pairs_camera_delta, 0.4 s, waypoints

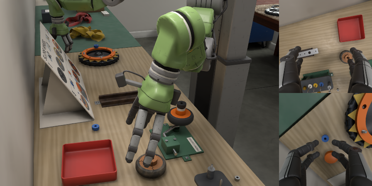R -406 -219 1560, -1 88 48, 96 15 -25, 34, tips 19 -25 146, 18 25 147, -18 25 146, -18 -25 147. L -4 100 666, -32 87 38, -3 -41 91, 126, tips 18 74 147, 18 -74 147, -18 -74 147, -18 74 147. Base. Camera 1438, 1 -88 -48

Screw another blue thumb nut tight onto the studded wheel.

R: position x=-3 y=+31 z=+18 rotation rx=+0.0 ry=+2.9 rz=+1.6 grip=-1 thumb thumb_x=+0 thumb_y=+0 thumb_z=+0 index index_x=+0 index_y=+1 index_z=+0 middle middle_x=+0 middle_y=+0 middle_z=+0 ring ring_x=+0 ring_y=+0 ring_z=-1 | L: position x=+0 y=+0 z=+0 | base forward=+0 left=+0 turn_left=+0.0
